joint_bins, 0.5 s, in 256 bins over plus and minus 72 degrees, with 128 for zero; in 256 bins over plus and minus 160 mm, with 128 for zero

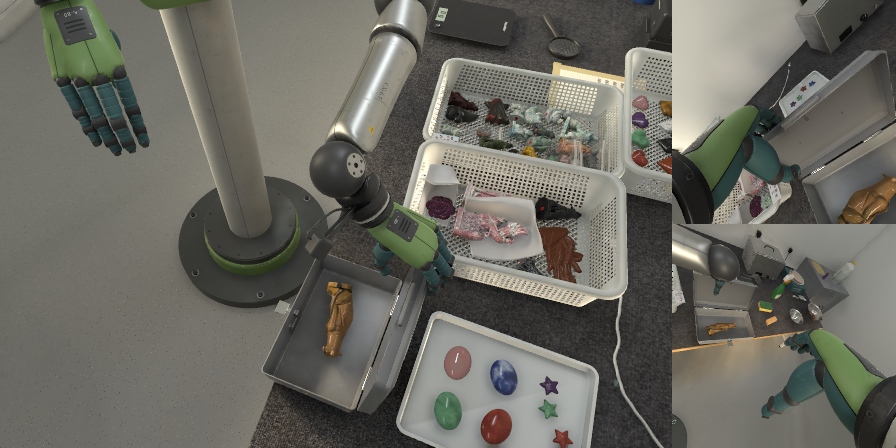R joints 97 49 -79 124 69 -88 69, 486 -140 427, 0 0 -100, 100 10 0, 96, tips 15 -12 123, 21 106 124, 4 106 125, -13 107 122, -28 104 102. L joints 73 15 -82 57 32 -84 90, 730 174 197, 4 9 -99, -71 -69 -9, 60, tips 15 -10 124, 21 -85 125, 4 -85 125, -12 -85 122, -27 -86 109. Camera 1034 -50 896, -52 18 -84, 34 94 0

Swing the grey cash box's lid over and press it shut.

128 128 128 128 128 128 128 255 128 128 128 128 128 128 128 128 128 128 128 128 128 128 128 121 121 111 148 103 107 158 158 128 128 128 128 128 128 128 128 128 128 128 128 128 128 128
